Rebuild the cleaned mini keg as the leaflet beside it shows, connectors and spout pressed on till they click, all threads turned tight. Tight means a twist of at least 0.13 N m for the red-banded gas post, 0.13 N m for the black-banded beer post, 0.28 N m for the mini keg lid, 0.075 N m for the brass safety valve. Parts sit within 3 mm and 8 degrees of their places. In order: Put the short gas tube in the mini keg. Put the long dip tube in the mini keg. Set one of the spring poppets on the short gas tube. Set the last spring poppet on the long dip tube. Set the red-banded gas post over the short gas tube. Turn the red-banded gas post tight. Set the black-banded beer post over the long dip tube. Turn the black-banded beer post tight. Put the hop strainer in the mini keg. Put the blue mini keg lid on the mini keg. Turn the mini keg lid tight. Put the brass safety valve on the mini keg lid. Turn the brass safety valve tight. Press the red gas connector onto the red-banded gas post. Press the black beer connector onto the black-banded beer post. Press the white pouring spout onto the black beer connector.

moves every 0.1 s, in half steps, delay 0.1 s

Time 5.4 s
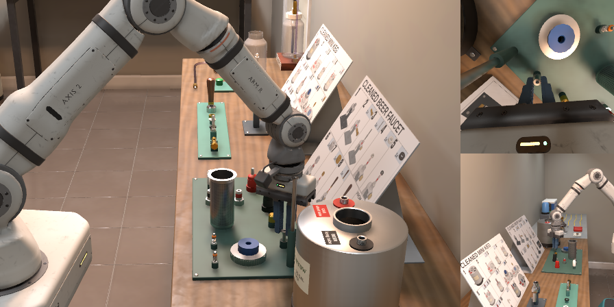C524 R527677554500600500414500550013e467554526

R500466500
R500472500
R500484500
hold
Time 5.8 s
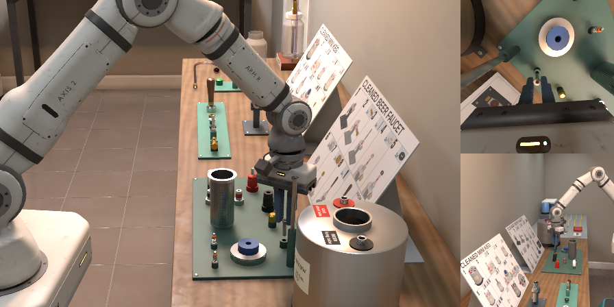C524 R527671554500600500414500550013e465551525

hold
hold
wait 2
R500474500
R500446500
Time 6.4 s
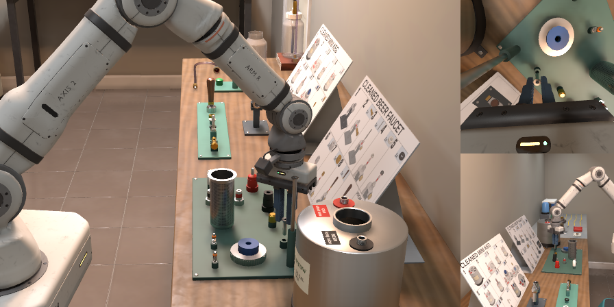C524 R527671554500600500414500550013e465551525

R500420498
R500408498
R504394494
R506384488500500500500
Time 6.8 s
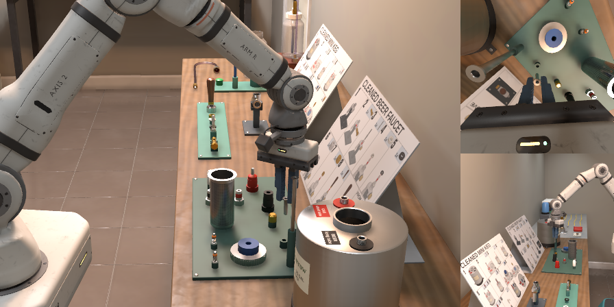C524 R527657554500600500414500550013e458545522

R513380477
R519384467
R528396451
R537410434
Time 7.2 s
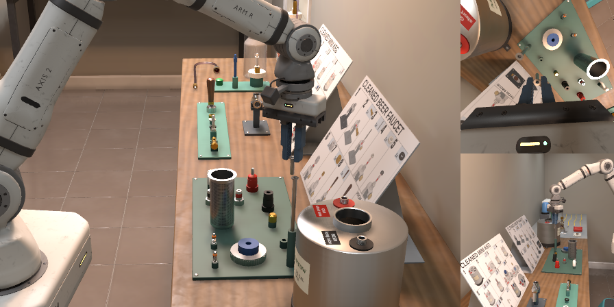C524 R531629549500600500414500550013e450537514

R549434416
R556460406
R558494400
R556522402
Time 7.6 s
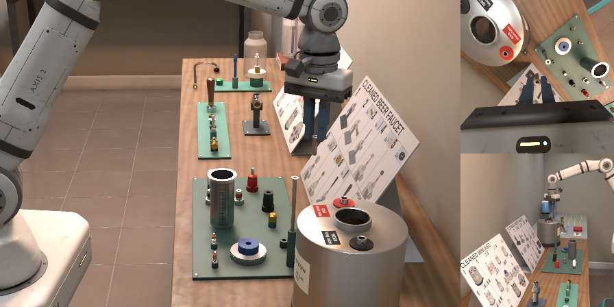C524 R539617533500600500413500550013e452538509

R543542422
R530550449
R515540475
R506524490
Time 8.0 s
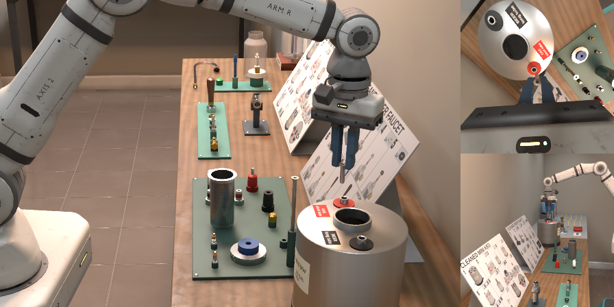C524 R549624517500600500414499550013e460542504

hold
hold
hold
R500500500
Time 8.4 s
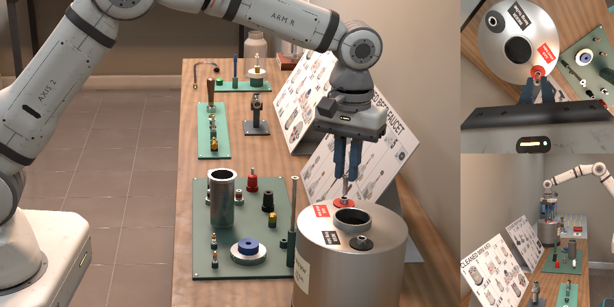C524 R550628516500600500414500550013e461543503

hold
R500504502
R498506506
R498508506
R500510504
R500510502
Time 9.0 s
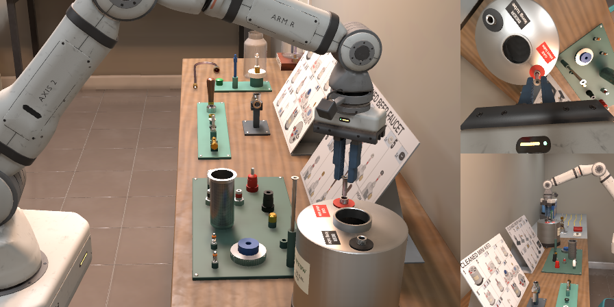C524 R550629517500600500414500550013e461543504

R500510500
R498510500
R500510500
R500510500
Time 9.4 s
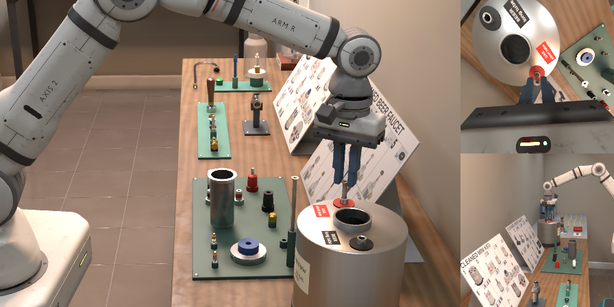C524 R550631517500600500414500550013e462544504

R500510500
R500510498
R500510498
R500510500
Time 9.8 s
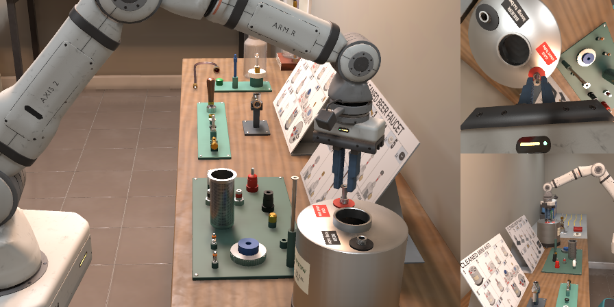C524 R550633517500600500414500550013e463544504

R500510500
R500510500
R500510500
R500510500
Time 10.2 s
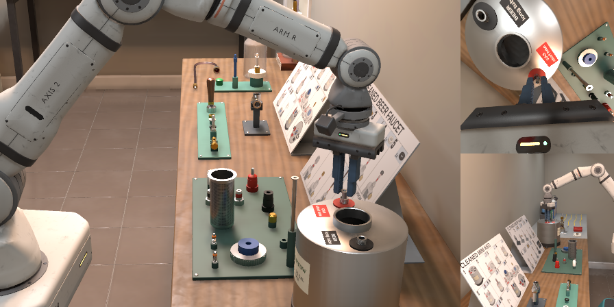C524 R550636517500600500414500550013e463545504

R500510500
hold
hold
hold
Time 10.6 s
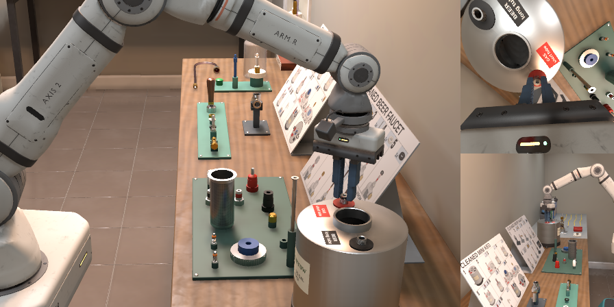C524 R550638517500600500414500550013e464545504

R498500500500500500511
hold
hold
hold
R498486502500500500508
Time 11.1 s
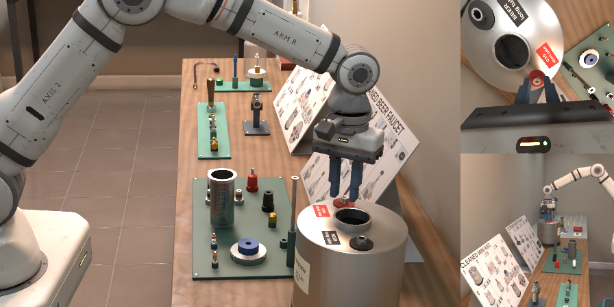C524 R550638517500600500414500550024e464545504

R494464504
R479446521
R454444546
R433456567
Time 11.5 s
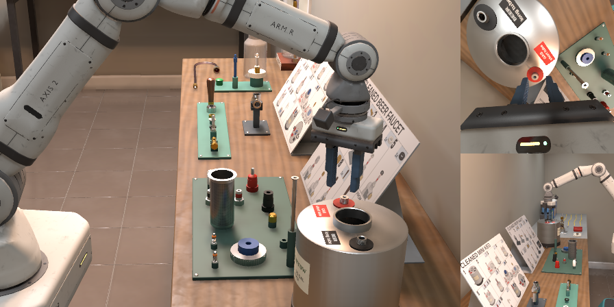C524 R548631518500600500414500550032e461543505

R423480579
R431506571
R450528552
R471532529
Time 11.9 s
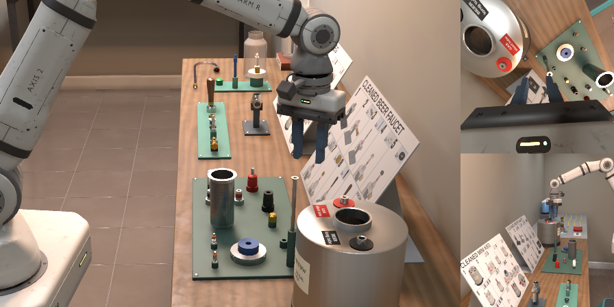C524 R533627533500600500414500550032e449536509

R486524513
R496512502
R500504500
hold
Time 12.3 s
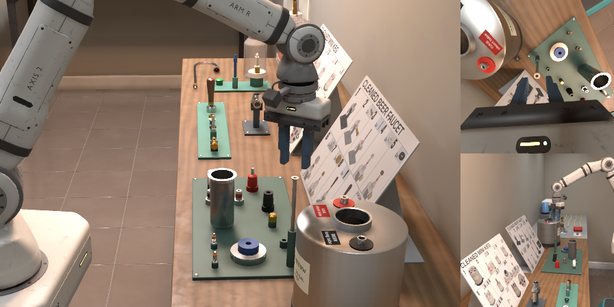C524 R529632537500600500414500550032e448536511

R500500500
hold
R500510500
R502526500
R502534502
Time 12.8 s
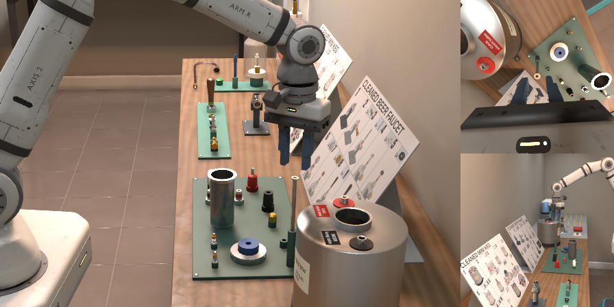C524 R529632537500600500414500550032e449536511

R500532502
R500522500
hold
R500502500
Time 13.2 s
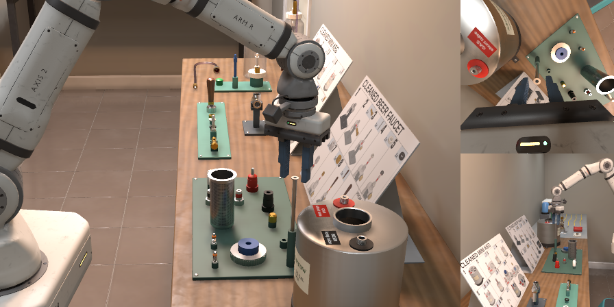C524 R530639537500600500414500550032e451538511

hold
R498500500500500500477
hold
hold
R500498500
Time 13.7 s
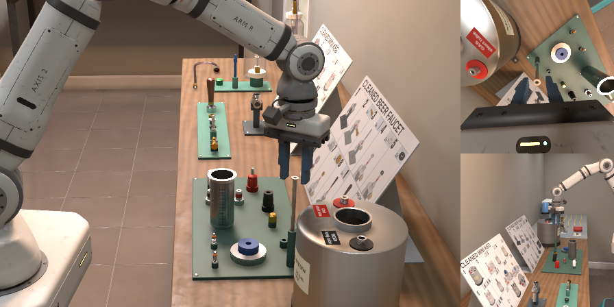C524 R530639537500600500414500550027e451538511

hold
hold
R500492500
R500476500500500500496
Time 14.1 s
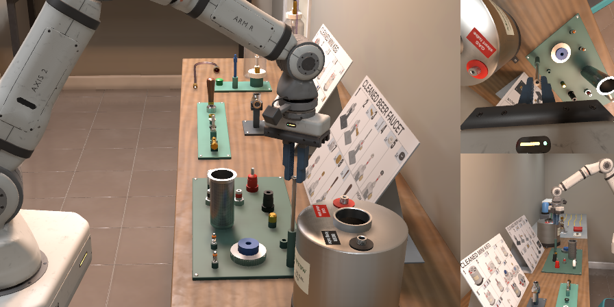C524 R530639537500600500414500550014e451538511

R500458500500500500504
R500440500
R500430500
R500428500
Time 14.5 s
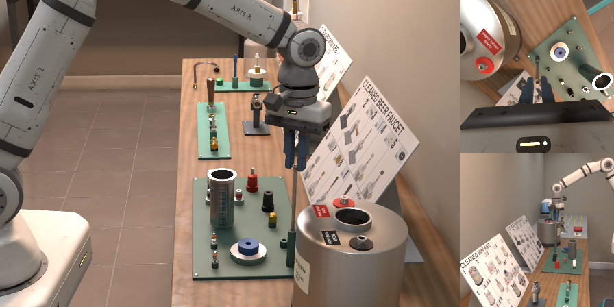C524 R530629537500600500414500550013e447535510

R500434500
R500446500
R500464500
R498482500
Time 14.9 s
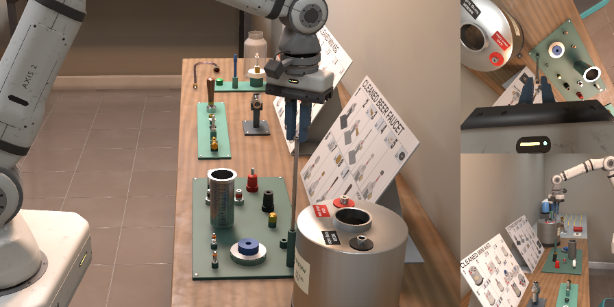C524 R530618537500600500414500550013e445534509

hold
R500500500
hold
R500486500
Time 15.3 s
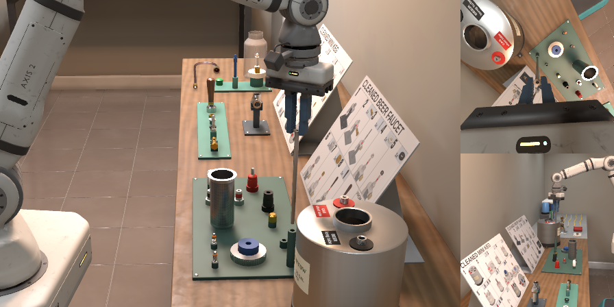C524 R530616537500600500414500550013e444533509

R500458500
R502428494
R505406484
R515398463
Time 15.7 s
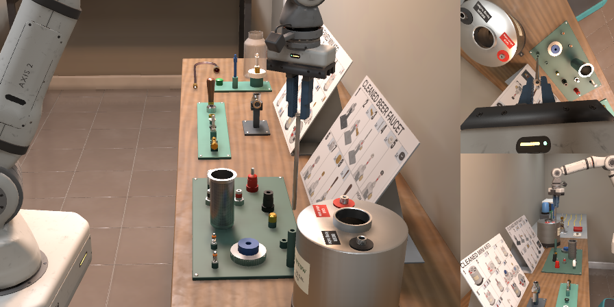C524 R530605536500600500413500550013e443533509

R526402439
R535416417
R540434400
R544450392
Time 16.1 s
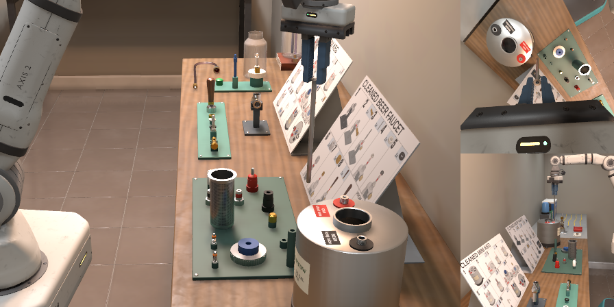C524 R536586523500600500413500550013e444533505

R546464386
R548480384
R547496382
R544516394
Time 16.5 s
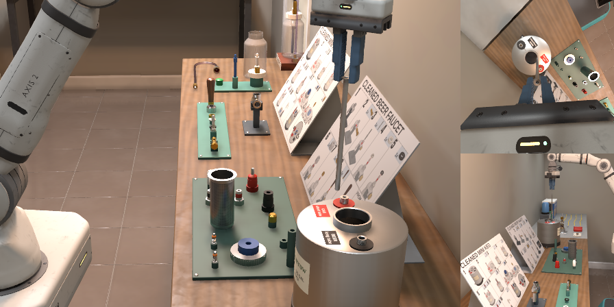C524 R546579499500600501413499550013e453537497

R535536417
R522542445
R509534476
R502518494
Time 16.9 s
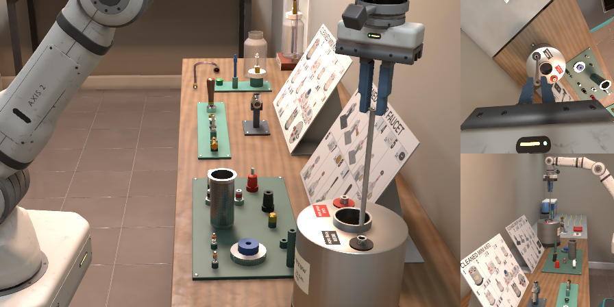C524 R552586483500600501413499550013e461542491

hold
R500502500
R500500500
hold
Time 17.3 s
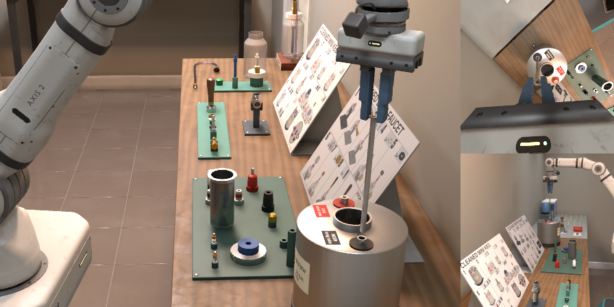C524 R552588483500600500413500550013e460542490

R500500502
R502504504
R502508504
R502510504
R500508502
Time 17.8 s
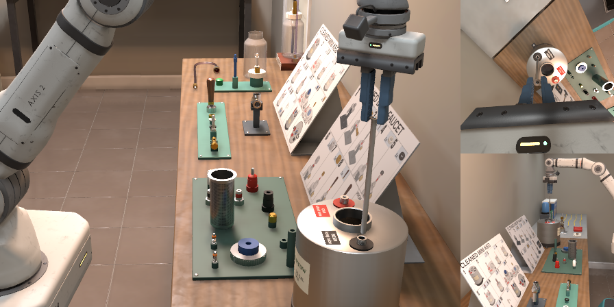C524 R553589483500600500413500550013e461543490

R500510502
R500510502
R500510500
R500500500
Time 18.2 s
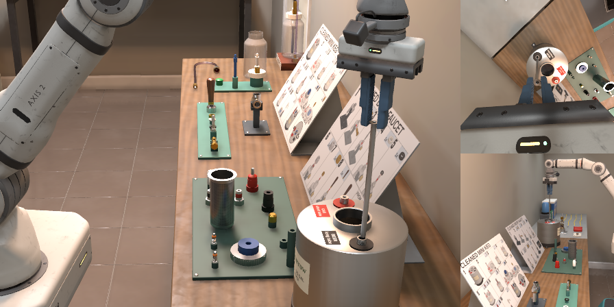C524 R553591484500600500413500550013e461542491

hold
hold
hold
hold
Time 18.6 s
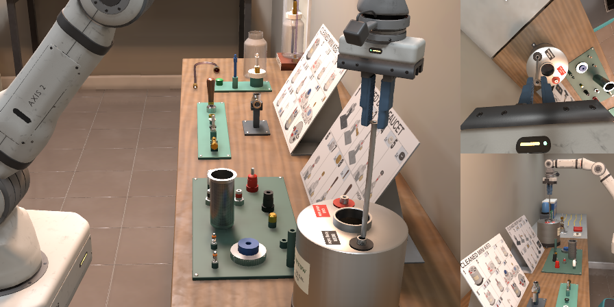C524 R553591484500600500413500550013e461542491

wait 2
R500496498
R498494498
R498494498
R496496496
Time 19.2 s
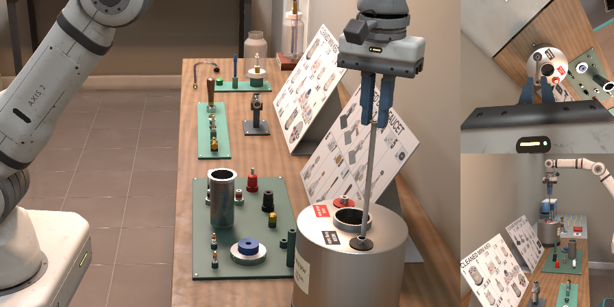C524 R553590484500600500413500550013e461542491

R496502496
R498506498
R500508500
R500510500
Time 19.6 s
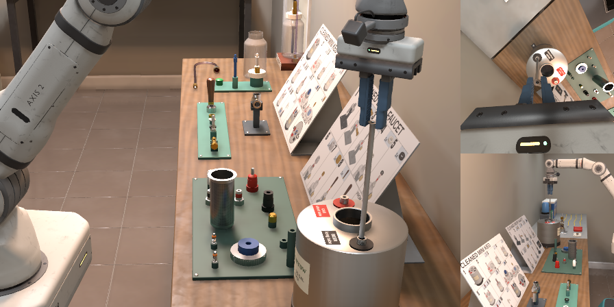C524 R552591483500600500413500550013e460542490

R498512500
R498510500
hold
R500502500
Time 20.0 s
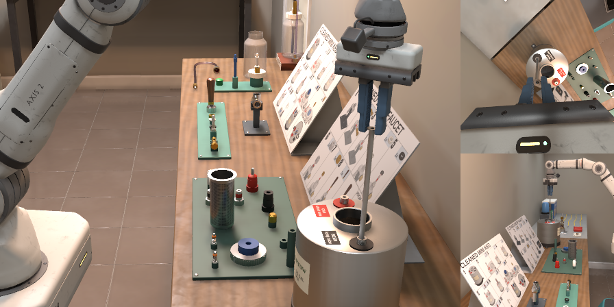C524 R552593483500600500413500550013e460542490

R500500500
hold
R500500500
R500516500
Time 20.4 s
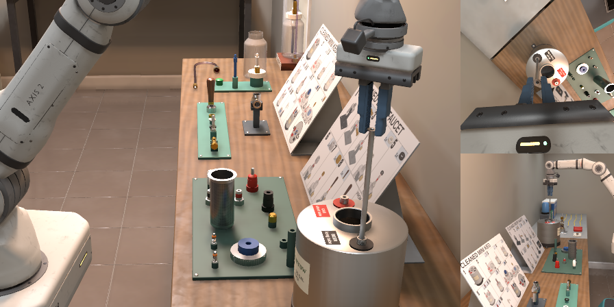C524 R552593483500600500413500550013e460542490

R498538500
R498560500
R498572500
R500580500
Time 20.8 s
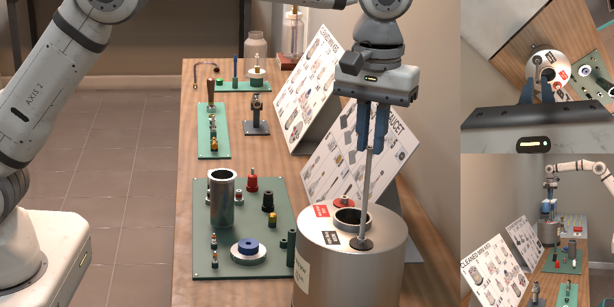C524 R552602483500600500413500550013e459542490

R500582498
R498582498
R498582500
R498574500
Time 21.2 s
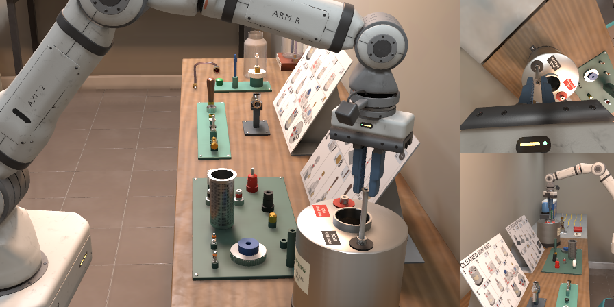C524 R552622483500600500414500550013e461543490

R500564500
R500550500
R498540500
R498532500
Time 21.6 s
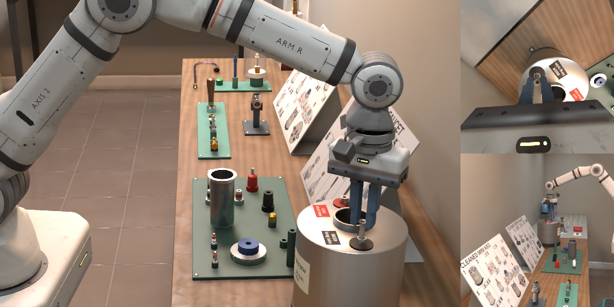C524 R552633483500600500414500550013e464545490

R498526500
R498518500
hold
hold
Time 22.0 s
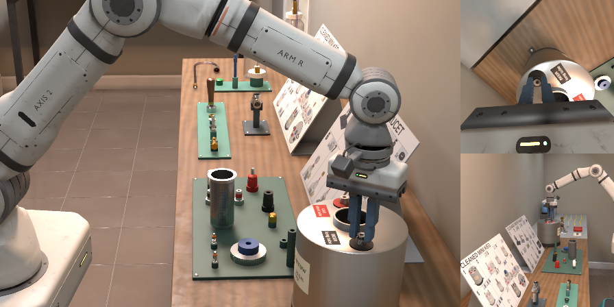C524 R552638483500600500414500550013e465546490

R498498500500500500511
R498500500
hold
hold
R500498500
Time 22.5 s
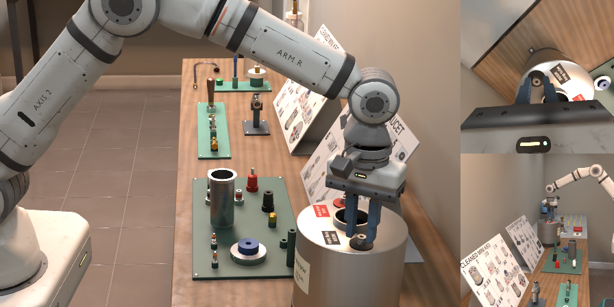C524 R552638483500600500414500550024e465546490

R496482506
R488464512
R467462537
R441472566500500500503
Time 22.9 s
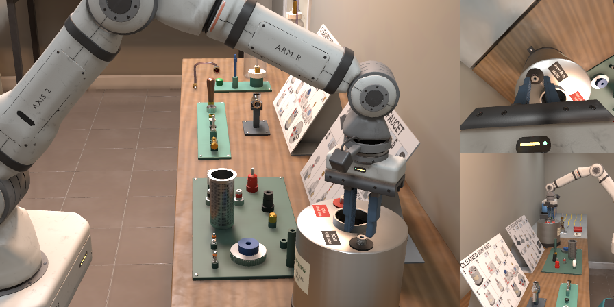C524 R551634484500600500414500550024e463544490

R423486589
R416498597
R416512597
R416518597
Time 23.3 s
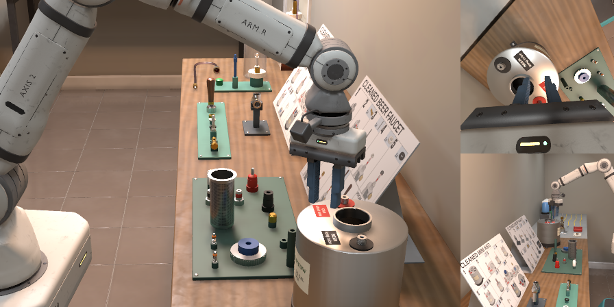C524 R536631500501600500414501550027e451536497

R416526597
R416532597
R418538595
R420544593
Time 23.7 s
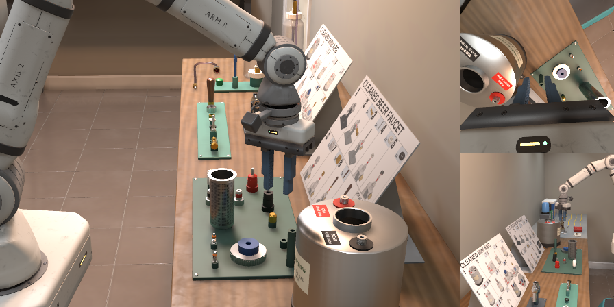C524 R519636521501600500414501550027e440531504

R421554589
R425562587
R431576581
R439588572
